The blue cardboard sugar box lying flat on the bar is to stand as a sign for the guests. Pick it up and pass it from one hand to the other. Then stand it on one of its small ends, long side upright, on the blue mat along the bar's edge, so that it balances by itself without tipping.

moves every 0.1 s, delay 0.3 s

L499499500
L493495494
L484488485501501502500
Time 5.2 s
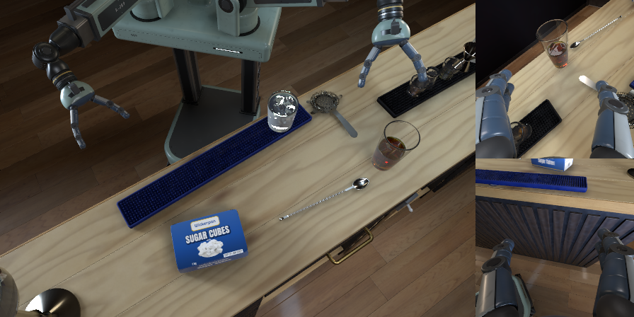C562 R400707386558553438429496430126t500425646i512574647m488574647e375677446 L598678404507559420405529513126t500575645i512426647m488426647e572650464

R499499500 L471480474501501503500
L461474464501502504500
L452471457501502505500
L448471453501503505500
L445474451501503505500
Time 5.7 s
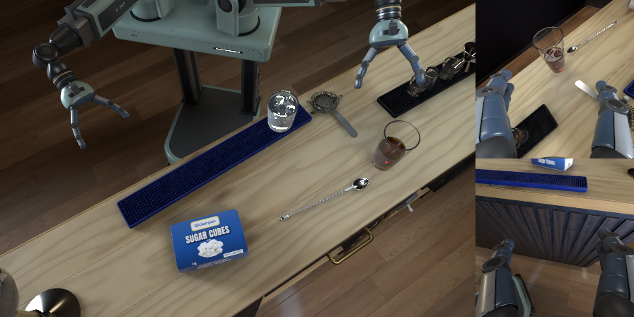C562 R400707386558553438429496430126t500425646i512574647m488574647e375677446 L591673398505560420405526514126t500575645i512426647m488426647e568646459

L444477450501503505500
L443480449501503505500
L442483449501503506500
L442487449501503506500
L441490449501503506500
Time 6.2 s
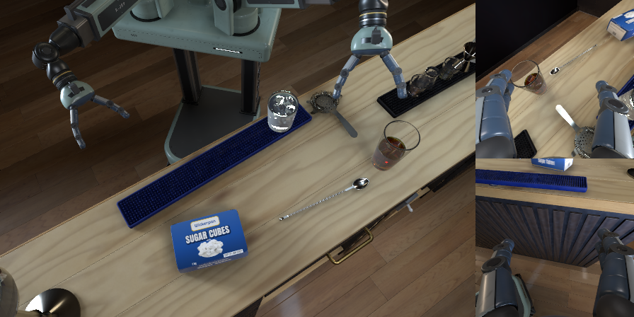C562 R400707386558553438429496430126t500425646i512574647m488574647e375677446 L573665381499562421404521517126t500575645i512426647m488426647e559639446

L441494449502503505500
L441496448502503505500
L441500448502503505500
L442502448501503506500
L442505448501503506500
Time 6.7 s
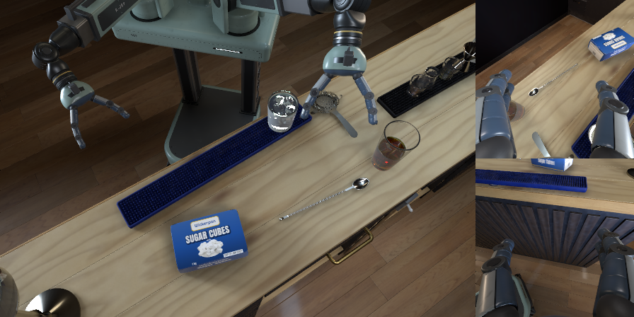C562 R400707386558553438429496430126t500425646i512574647m488574647e375677446 L549661359491564423403512521126t500575645i512426647m488426647e543633425

L442508449501503506500
L442511449501503506500
L443514449501502506500
L444517449501502506500
L444520449501503506500
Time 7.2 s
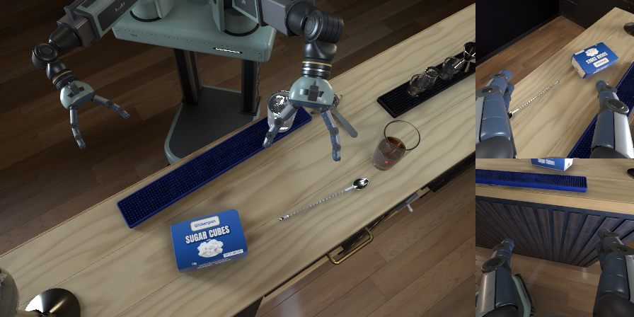C562 R400707386558553438429496430126t500425646i512574647m488574647e375677446 L529662341484564425403505525126t500575645i512426647m488426647e532634410

L445522450501503506500
L446525450501503505500
L448528450501503506500
L449530451502503506500
L451534451502503506500
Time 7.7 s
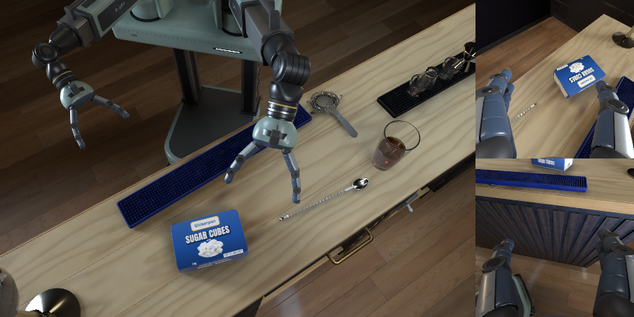C562 R400707386558553438429496430126t500425646i512574647m488574647e375677446 L506671320476564427404497528126t500575645i512426647m488426647e516640388

L452536451502503506500
L457536455501503505500
L464533462501502504500
L474525473
L485515484
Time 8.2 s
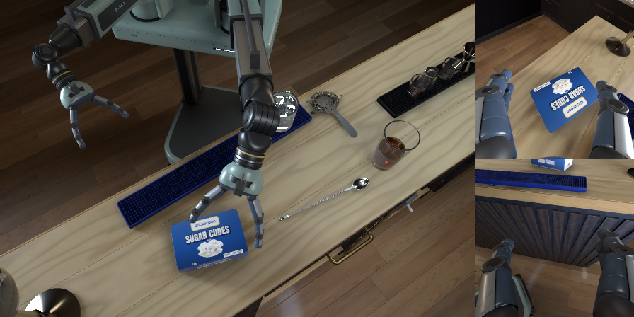C562 R399707386558553438429496430126t500425646i512574647m488574647e375677446 L489682303469564430406490531126t500575645i512426647m488426647e507648372

hold
hold
hold
hold
hold
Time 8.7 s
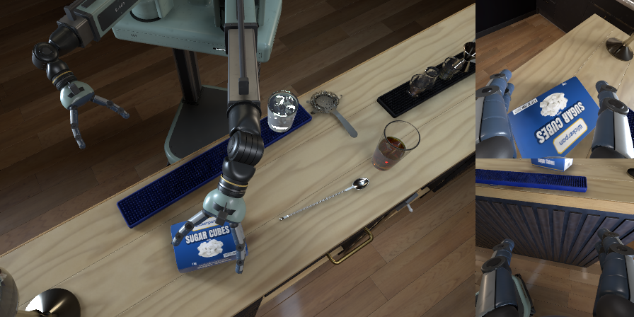C562 R399707386558553438429496430126t500425646i512574647m488574647e375677446 L480690294467564430406487533126t500575645i512426647m488426647e500656361

hold
hold
L501498501
hold
hold
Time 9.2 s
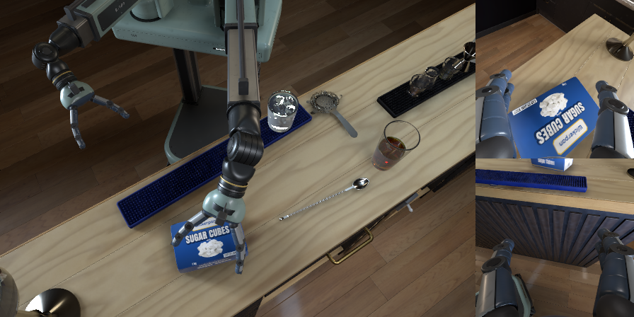C562 R399707386558553438429496430126t500425646i512574647m488574647e375677446 L480690294467564430406487533126t500575645i512426647m488426647e500656361

hold
L500500501
L500509502
L501519504
L501524504
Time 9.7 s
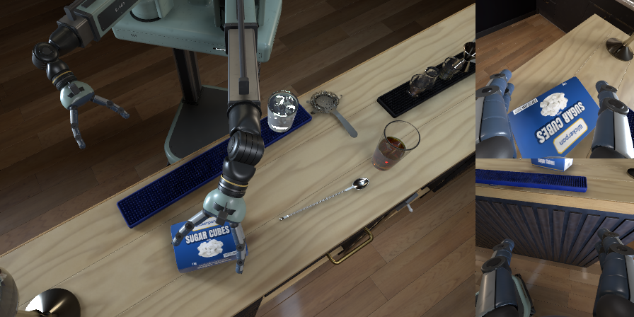C562 R399707386558553438429496430126t500425646i512574647m488574647e375677446 L481690294467564430406487533126t500575645i512426647m488426647e500656361

L501523504
L500517507502502500500
L500511513505505499500
L501505520509508498500
L501502528512511497500
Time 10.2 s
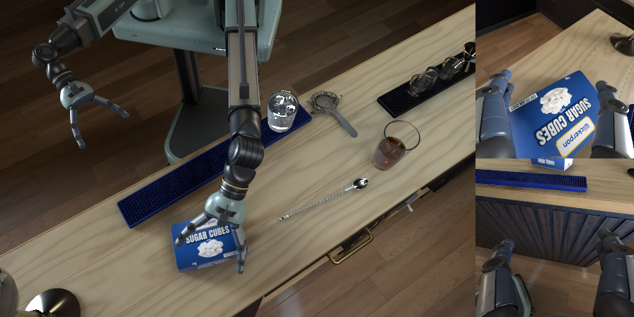C562 R399707386558553438429496430126t500425646i512574647m488574647e375677446 L481698295467564431406487533126t500575645i512426647m488426647e501662363

L501501535514514496500
L500502541515517495500
L498502545515519495500m500503501
L496502547515519494500m500505502
L495502544514517495500m500507503
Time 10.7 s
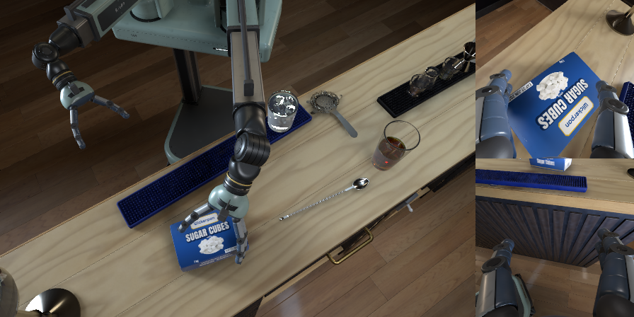C562 R400708386558553438429496430126t500425646i512574647m488574647e375677446 L481699304461573443411486542126t500575645i512426647m488423645e503659363

L494500537511515495500m500510504
L495490526507511497500m500512505
L497479516501509498500m500513506
L500472508494511498500m500513505
R500499500 L502473504489514496500m500509504
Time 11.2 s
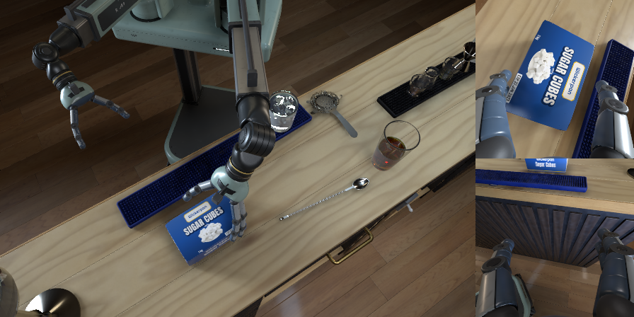C562 R400708386558553438429496430126t500425646i512574647m488574647e375677446 L480700320457584466421484560126t500575645i512426647m488419643e505654365

L503479502487516496500
L503487500487515496500m500497499
L502493499490510497500m500494498
L501497500494506498500m500494497
hold
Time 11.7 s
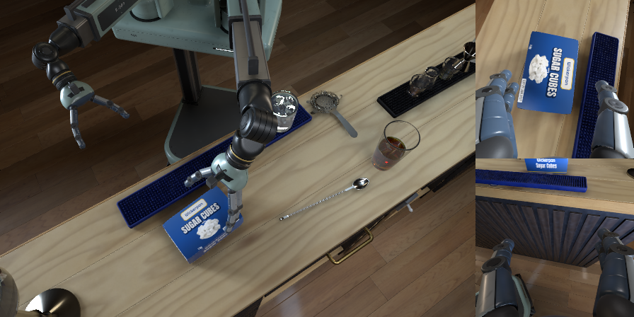C562 R400707386558553438429496430126t500425646i512574647m488574647e375677446 L480691323455582465433495574126t500575646i512426647m488432649e506647369

Lm500498499
L500499500
hold
hold
L501499497502500497500
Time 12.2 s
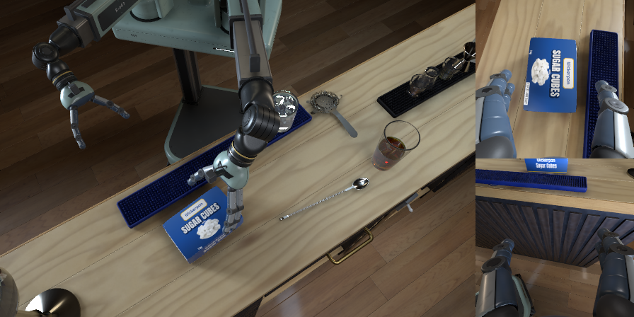C562 R400708386558553438429496430126t500425646i512574647m488574647e375677446 L480691323454581463437500578126t500575646i512426647m488426647e507647370

L502502494504500495500
L497514489505500495500
L492527487
L487535487502500498500
L487535488
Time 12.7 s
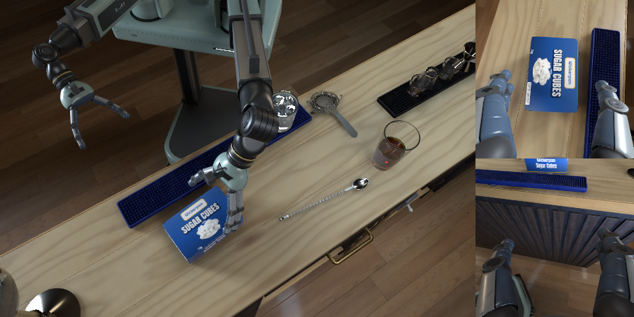C562 R400707386558553438429496430126t500425646i512574647m488574647e375677446 L481691322457583465437500578126t500575645i512426647m488426647e506647368

L488530490
L490524492
L493515495
hold
hold
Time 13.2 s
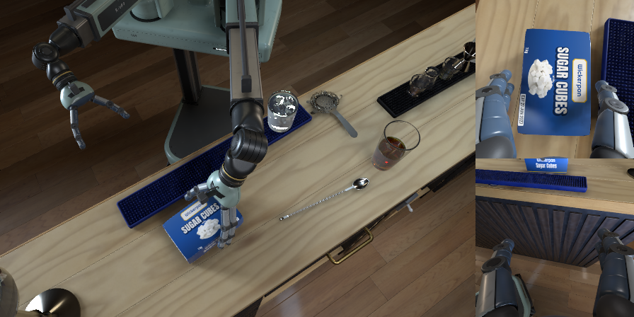C562 R400708386558553438429496430126t500425646i512574647m488574647e375677446 L476704317459585467437500578126t500575645i512426647m488426647e501656362

hold
hold
Lt500495500i500505500m500505500
hold
Lt500495500i500505500m500505500
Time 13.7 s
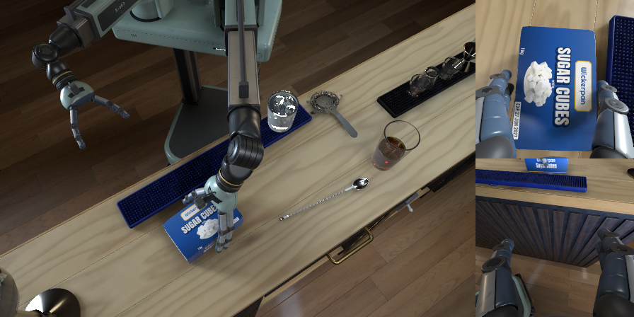C562 R400708386558553438429496430126t500425646i512574647m488574647e375677446 L475706316459585467437500578126t500575645i512426647m488426647e500658361

Lt500496500i500504500m500504500
Li500505500m500505500
Lt500497500i500504500m500504500
Lt500497500i500504500m500504500
Lt500499500i500504500m500504500
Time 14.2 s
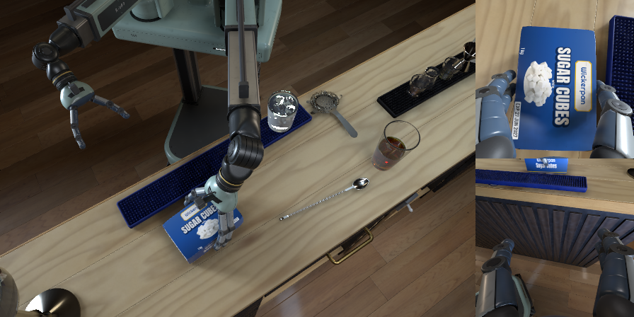C562 R400708386558553438429496430126t500425646i512574647m488574647e375677446 L475706316459585467437500578117t500568646i512433647m488433647e500658361

Lt500502500i500504500m500504500
Li500504500m500504500
Lt500494501i500502500m500502500
Lt500482503i500509502m500509502
Lt500472503i500517502m500516502
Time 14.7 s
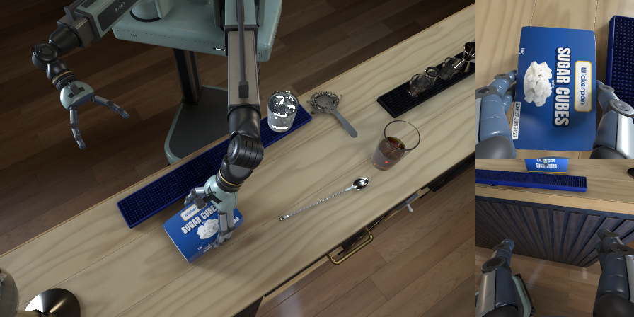C562 R400708386558553438429496430126t500425646i512574647m488574647e375677446 L475706316459585467437500578112t500568646i512439647m488439647e500658361

Lt500472502i500520502m500520502
R502494499501502499500 L501493500499500501500t500473501i500522501m500522501
R507486496503506498500 L500481501497500502500i500523501m500523501
R513473492505511496500 L499468502492500505500
R519461489507515494500 L497456506486501508500
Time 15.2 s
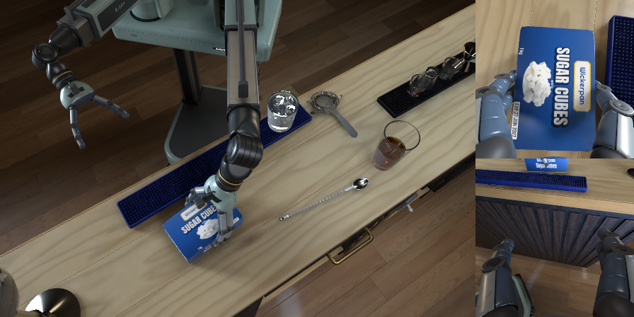C562 R399707386558553438429496430126t500425646i512574647m488574647e375677446 L475706316459585467437500578106t500563646i512439647m488439647e500658361

R522451487508518493500 L496448510481501511500
R525446486509520493500 L494449513479502513500
R526442486510521493500 L492451515478502513500
R527440486510521493500 L491456517477502513500
R527439486510521492500 L489459518477502514500
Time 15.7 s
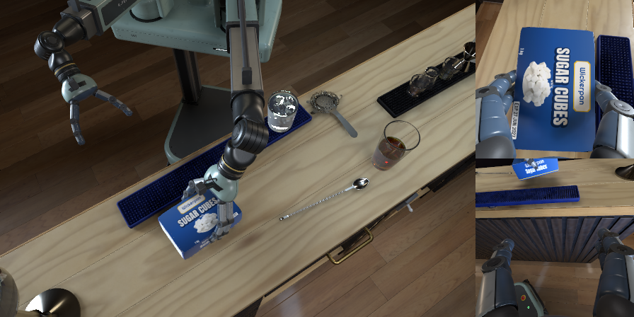C562 R406694382549556433417507444126t500425646i512574647m488574647e384665445 L474693317451574454438507578106t500563646i512439647m488439647e503653370

R527438486509521492500 L487461520477501514500
R527439486509521492500 L485464521477501514500
R527439486509521492500 L483466522477501514500
R526440486509521492500 L482469523477502514500
R526441486509521492500 L481471523477502514500
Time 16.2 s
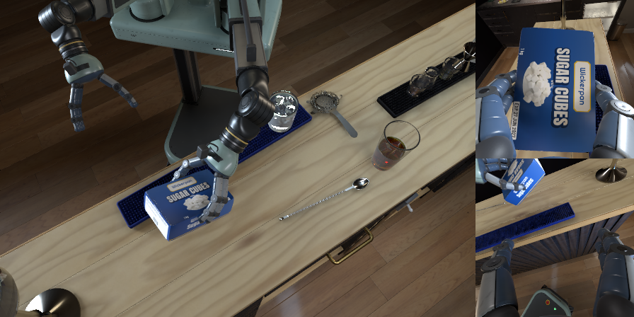C562 R415674376537561430407520468126t500425646i512574647m488574647e395649442 L470679322440550438438518576106t500563646i512440647m488440647e505653383

R526443485510521492500 L480473524477502513500
R525445485510521492500 L480475524477502513500
R524448484510521492500 L479476524478502514500
R523451484509521492500 L480478524478502514500
R523455483509521493500 L480480523478502514500
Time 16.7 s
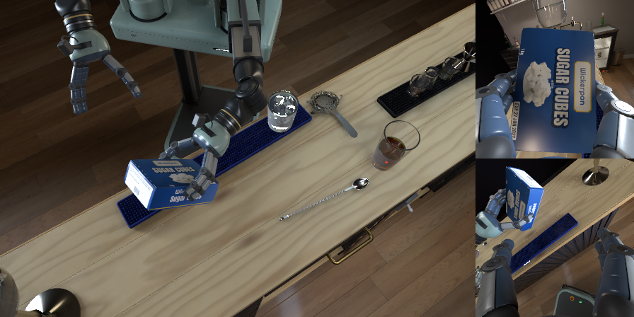C562 R425652370524567430405531498126t500425646i512574647m488574647e409627435 L462668330432519429435529570106t500563646i512440647m488440647e503660397

R522460482510521493500 L480481523477501514500
R521464481510521493500 L480482522477501514500
R519470480510521492500 L480483521477501514500
R517476480509520493500 L482486519478501513500
R515483481507516494500 L486488516481501512500
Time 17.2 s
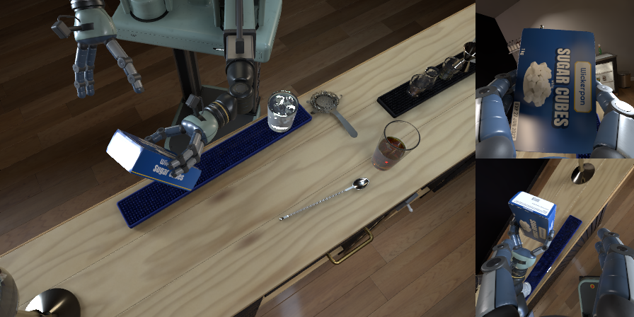C562 R433635364512575434412538528126t500425646i512574647m488574647e423607425 L454660339430486430431537562106t500564645i512440647m488440647e498670406

R511488485505512496500 L490490511485501509500
R507494491
R503496496
hold
L499496502499500501500
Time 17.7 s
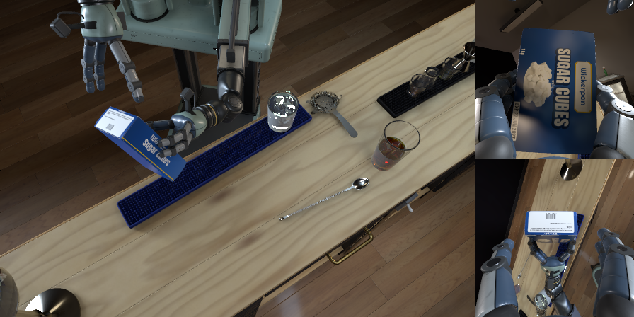C562 R439628356504581441424541551126t500425646i512574647m488574647e433594413 L449656345433459438426541553106t500564645i512441647m488441647e491680408

hold
Li500520501m500521501
hold
hold
L499496501
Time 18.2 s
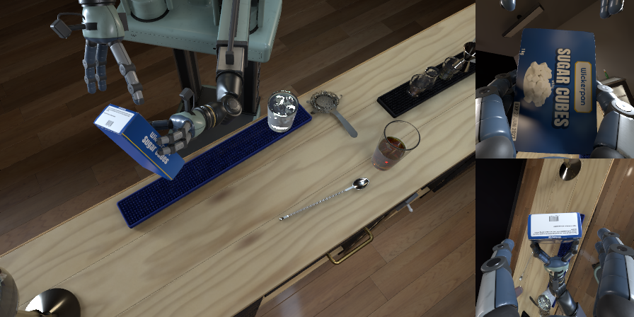C562 R440628355503581441425541552126t500425646i512574647m488574647e434593411 L448655345434457439425541552106t500564645i512441647m488441647e491682408

R499498502 L498496502
hold
R499497503 L498496502
hold
L499496501
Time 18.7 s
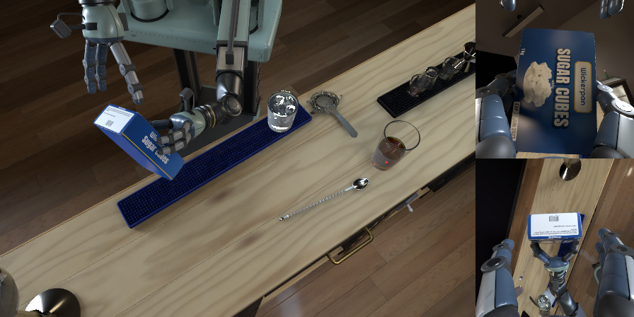C562 R439628356503581441425541552126t500425646i512574647m488574647e434593411 L448655346434457439425541552106t500564645i512441647m488440647e490682408

hold
R500499501
R499500500
R498507494501499499500
R497515486502499498500
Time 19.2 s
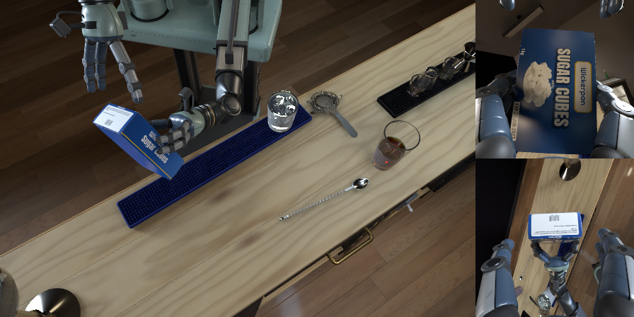C562 R439627356503581441425541552126t500425646i512574647m488574647e434593411 L448655346434457439425541552106t500564645i512441647m488440647e490682408

R497523480503499497500
R497528477503499497500
R499526480
R500522484
R501514491
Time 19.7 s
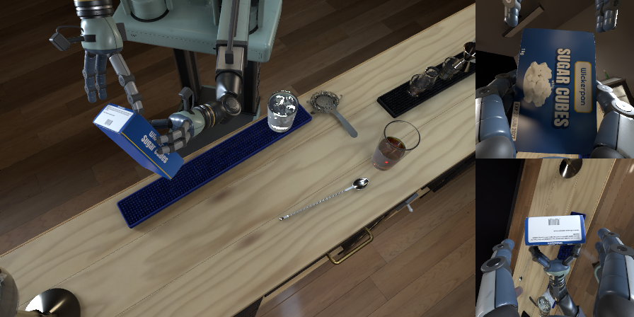C562 R439632352505582443426541553126t500425646i512574647m488574647e433596408 L448655346434457439425541552106t500564645i512441647m488440647e490682408

hold
hold
hold
hold
Rt500505500i500495500m500495500
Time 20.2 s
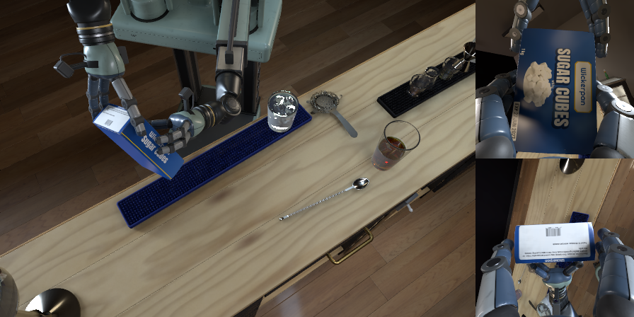C562 R439639346507583444426542553126t500425646i512574647m488574647e432602401 L448655346434457439425541552106t500564645i512441647m488440647e490682408

hold
R499498501t500504500i500496500m500496500
Rt500504500i500496500m500496500
Ri500496500m500496500
Rt500503500i500496500m500496500
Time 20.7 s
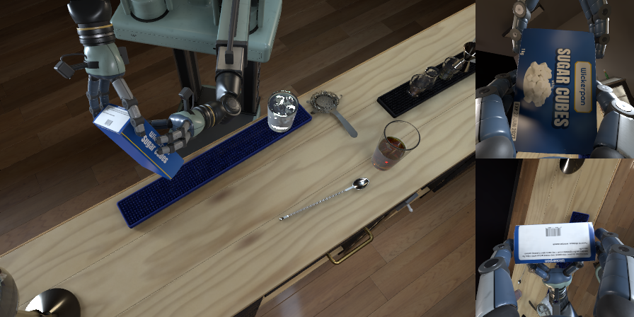C562 R439640346507583444426542553122t500430646i512569647m488569647e432602401 L448655346434457439425541552106t500564645i512441647m488440647e490682408

Rt500503500i500496500m500496500
Ri500496500m500496500
Rt500503500
hold
Rt500513503i500491502m500491502
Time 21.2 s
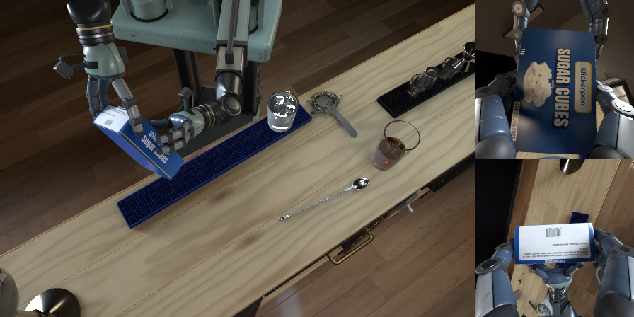C562 R439639346507583444426542553112t500434646i512563647m488563647e432602401 L448655346434457439425541552106t500564645i512441647m488440647e490682408

Rt500523503i500483502m500483502
Rt500526502i500480502m500480502
Rt500526501i500478501m500478501
hold
hold
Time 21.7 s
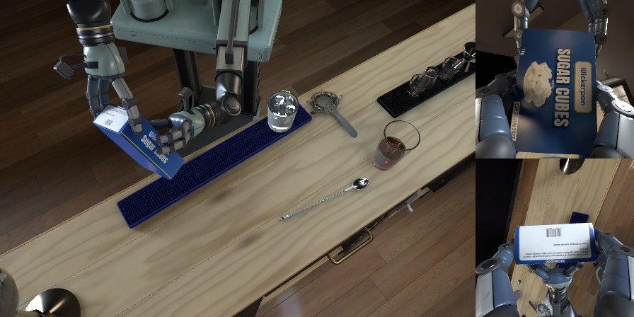C562 R439639346507583444426542553107t500438646i512562647m488562647e432602401 L448655346433457439425541552106t500564645i512441647m488441647e490682408

Rm500478502
hold
hold
L500498501t500486502i500510501m500510501
Lt500499500i500500501m500500501
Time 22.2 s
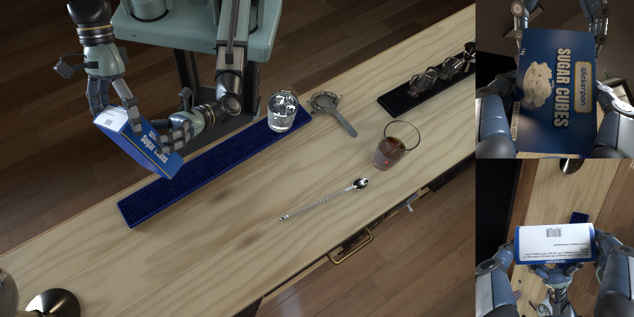C562 R439639346507583445426541553106t500438646i512561647m488561647e432602401 L448655346433457439425541552106t500564645i512441647m488441647e490682408

Lt500502500i500498500m500498500
Lt500503500i500496500m500496500
Lt500508501i500489500m500489500
Lt500508501i500488500m500487500
Lt500505501
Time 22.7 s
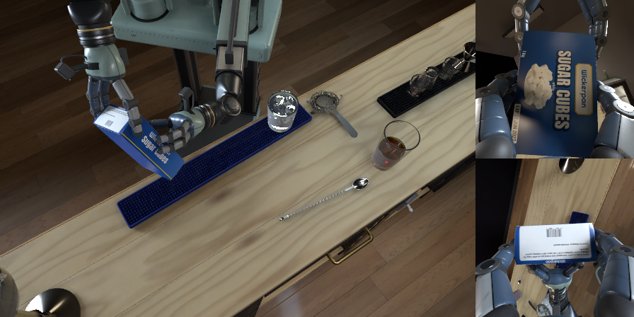C562 R439640346507583445426541553106t500438646i512562647m488562647e432603401 L448655346434456439425541552112t500568644i512439647m488439647e490682408

hold
Lt500498501i500499500
hold
L503498506501500499500t500498501
L510495515501500498500
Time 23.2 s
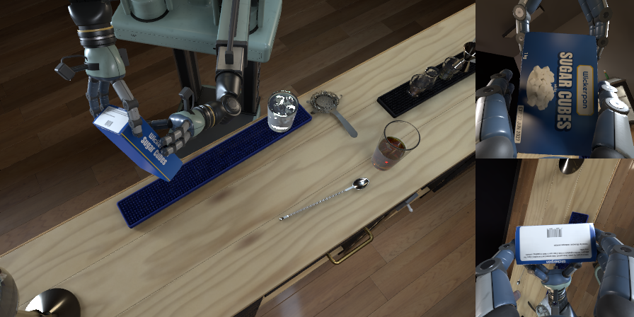C562 R439640346506583445426541553106t500439646i512562647m488562647e432603401 L448655346434456439425541552126t500577645i512427647m488426647e490682408

R501497502499497500500 L516487524504500494500t500498501
R502498501499492502500 L520477531507499489500t500499500
R503501501498486504500 L522465533511498485500
R504504500498482506500 L523455534512498482500
R506507500498478507500t500524501i500476502m500477502 L525448533513497481500t500501500
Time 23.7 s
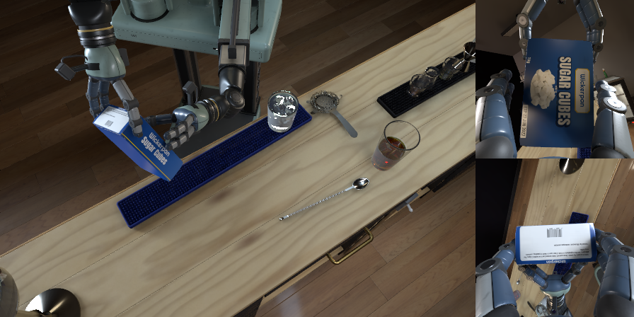C562 R439640346507583445424540551106t500439646i512562647m488562647e432603401 L452652351432462438427543554126t500574646i512426647m488426647e494677414

R507509499498477508500 L526445533513497481500
R508511499497476509500 L529444532514497481500
R509512500497476509500 L531444531514497481500
R510513501497476509500 L534446530514497481500
R510515501498476509500 L537451529514497481500
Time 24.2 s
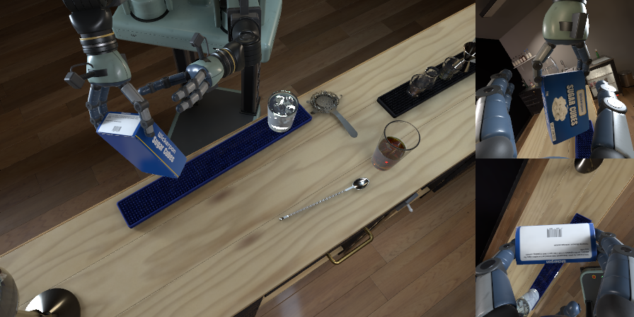C562 R442644345513583446409532527106t500439646i512562647m488562647e431607400 L461635363427490432437550560126t500575646i512426647m488426647e503651428

R511516501498476509500 L537460527513497482500
R511518500498476509500 L535470523512497484500
R510518501497476509500 L527481517509498488500
R510519501498476508500 L517489511
R510520501498476508500
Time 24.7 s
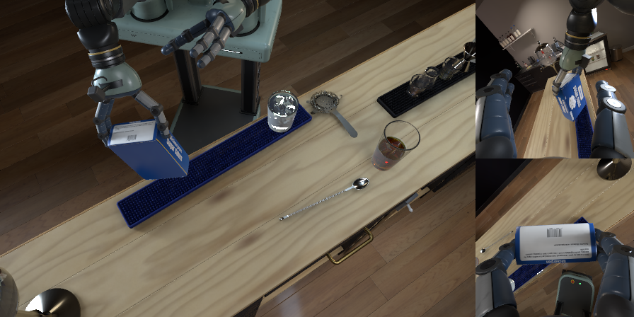C562 R445651345519583448402521499106t500439646i512562647m488562647e431611398 L473619373430517430447553566126t500575646i512426647m488426647e511627434

R509521501498476509500
R508521501498475509500
R507522501498475509500 L500499501
R507522502498478508500
R506523502498483506500
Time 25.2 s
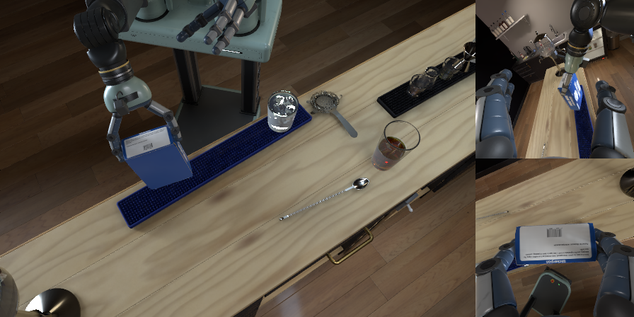C562 R450661344525585453407508465106t500439646i512562647m488562647e432620396 L479616376433527431450553569126t500575646i512426647m488426647e515616436

R504519502499489504500
R502511502
hold
hold
hold
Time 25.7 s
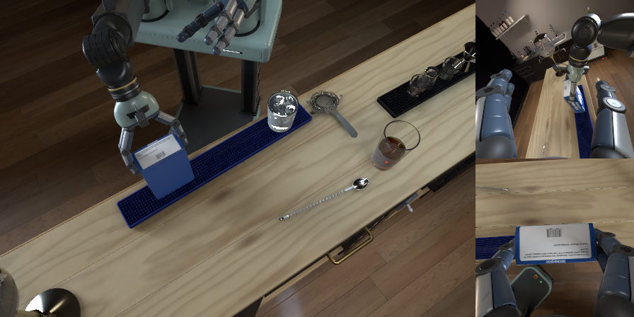C562 R452670344528586457417500445106t500438646i512562647m488562647e432627394 L479616376433527431450553569126t500575646i512426647m488426647e515616436

hold
R499497501
R499499501499501499500
R499501501
R499502502
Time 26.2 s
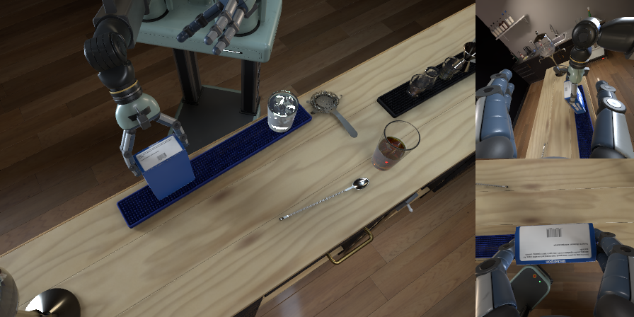C562 R453671345528586458417500444106t500438646i512562647m488562647e432628394 L479616376433527431450553569126t500575646i512426647m488426647e515616436

R499503502
R499503502
R499503502
R499503502
R499504502
